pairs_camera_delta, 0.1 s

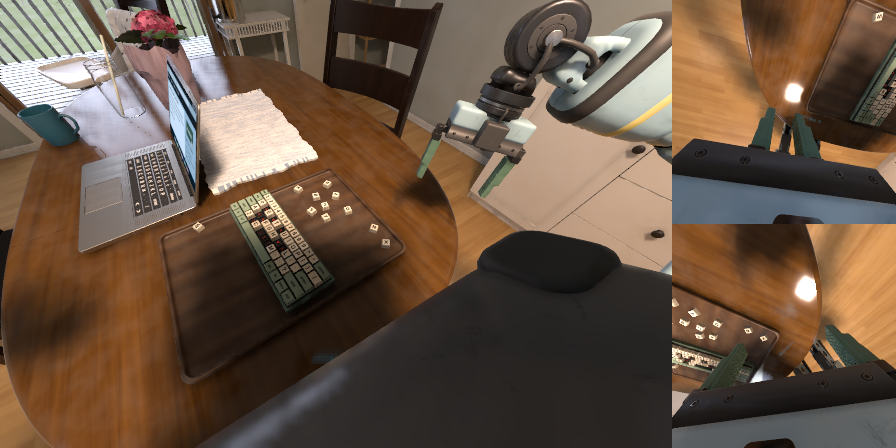R 221 -83 422, -18 72 67, 94 32 -8, 110. L -356 83 151, 0 62 79, 81 -46 36, 25. Base. Camera 430, 0 -61 -79

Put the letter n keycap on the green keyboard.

R: position x=-39 y=+13 z=+15 rotation rx=+0.5 ry=+3.2 rz=+0.1 | L: position x=+0 y=+0 z=+0
